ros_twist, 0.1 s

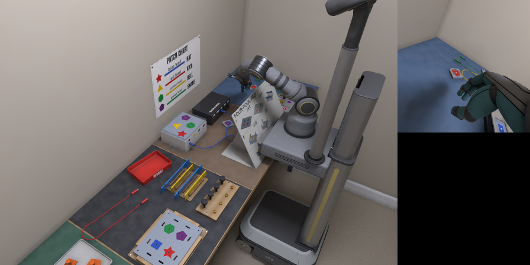R 472 -255 87, 18 -11 -98, -20 -98 7, 21, tips 13 23 105, 20 56 105, 5 56 105. Base. Camera -159 1241 1093, 41 -64 -64, -84 -54 -1

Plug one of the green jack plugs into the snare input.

twist: {linear: {x: 0.000, y: -0.006, z: -0.002}, angular: {x: 0.00, y: 0.00, z: 0.00}}
gripper: {position: 0.021}
thumb: {thumb_x: 0.000, thumb_y: 0.000, thumb_z: 0.000}
index: {index_x: 0.000, index_y: 0.000, index_z: 0.000}
middle: {middle_x: 0.000, middle_y: 0.000, middle_z: 0.000}
cmd_vel: {linear: {x: 0.000, y: -0.151}, angular: {z: 0.00}}
